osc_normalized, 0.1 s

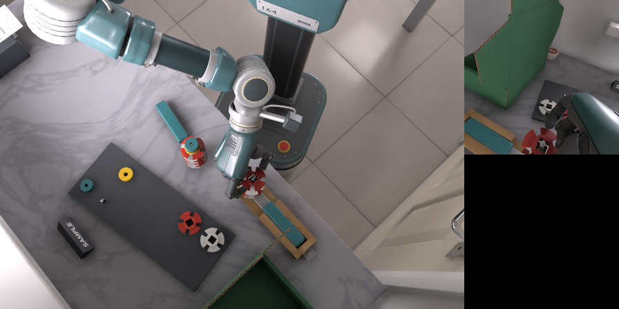R 435 85 116, 10 41 -91, 96 -28 -3, 30, tips 16 16 108, 16 76 107, 6 45 63, -10 43 56, -22 42 51. Camera 609 119 981, -23 -11 -97, -40 92 -1

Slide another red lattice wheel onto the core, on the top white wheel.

[0.003, 0.001, -0.007, 0.000, 0.000, 0.000, 0.70, 0.000, 0.000, 0.000, 0.000, 0.000, 0.000, 0.000, 0.000, 0.000, 0.000, 0.000, 0.000, 0.000, 0.000, 0.000]
